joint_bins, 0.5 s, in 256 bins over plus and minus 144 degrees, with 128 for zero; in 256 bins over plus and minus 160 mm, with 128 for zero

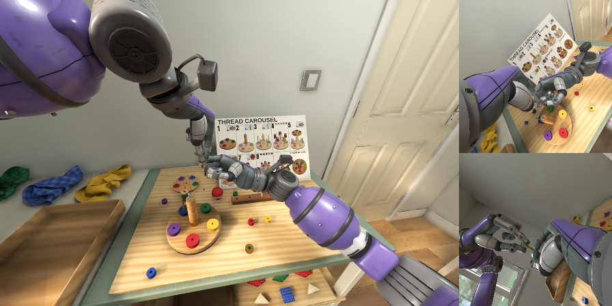R joints 71 35 -38 98 -35 43 -164, 496 6 260, -49 82 29, 86 50 5, 0, tips 18 38 106, 19 55 108, 7 44 64, -10 42 57. L joints 149 31 -88 109 86 -76 56, 501 -1 295, -1 0 -100, -91 42 1, 0, tips 15 -39 125, 16 -56 126, 6 -44 71, -10 -40 63. Torso joints 333. Base. Head -8 29. Camera 202 -13 460, 87 -13 -48, -15 -99 0

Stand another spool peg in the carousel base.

128 128 128 128 128 128 128 33 127 120 129 126 137 128 128 127 134 128 127 134 128 128 128 128 128 128 128 0 128 128 128 128 128 128 128 128 128 128 128 128 128 128 128 128 128 128
